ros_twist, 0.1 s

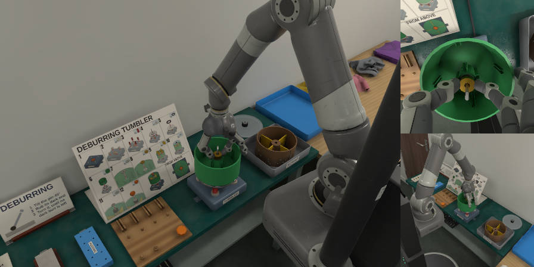R 491 88 994, 0 0 -100, -14 -99 0, 24, tips 0 -25 175, 30 95 176, 0 22 177, -30 95 176. Base. Camera -245 574 1812, 67 -38 -64, -50 -87 -1

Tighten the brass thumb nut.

twist: {linear: {x: -0.005, y: -0.001, z: 0.001}, angular: {x: 0.00, y: 0.00, z: -0.90}}
gripper: {position: 0.009}
thumb: {thumb_x: 0.000, thumb_y: 0.000, thumb_z: 0.000}
index: {index_x: 0.000, index_y: 0.000, index_z: 0.000}
middle: {middle_x: 0.000, middle_y: 0.000, middle_z: 0.000}
ring: {ring_x: 0.000, ring_y: 0.000, ring_z: 0.000}
cmd_vel: {linear: {x: 0.000, y: 0.000}, angular: {z: 0.00}}
